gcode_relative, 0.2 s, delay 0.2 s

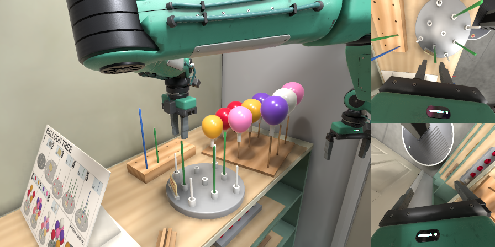R 202 -99 122, 0 0 -100, 50 87 0, 110. L 456 411 253, -1 2 -100, -98 -20 0, 33. Base. Camera -136 722 569, 80 -45 -39, -51 -86 -5

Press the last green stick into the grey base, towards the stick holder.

T2 G91 G1 X38.8 Y2.6 Z-0.6 A2.8 B0.7 C0.0 S32.7
